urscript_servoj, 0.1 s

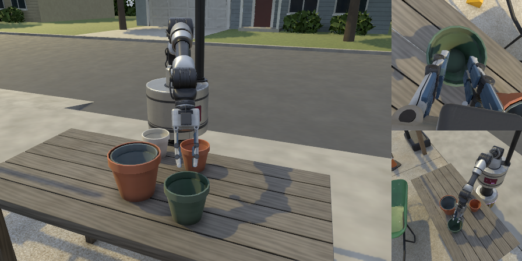R joints 19 61 57 0 32 1, 749 -251 180, 47 -17 -87, -33 -94 0, 34. Torso joints 22. Camera 1500 -553 626, -84 37 -39, 40 92 0
servoj([0.3344, 1.0668, 0.9953, -0.0075, 0.5554, 0.0107])
rq_move(182)
set_torso([0.022])

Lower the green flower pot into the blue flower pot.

servoj([0.3350, 1.1100, 0.9171, -0.0066, 0.5909, 0.0096])
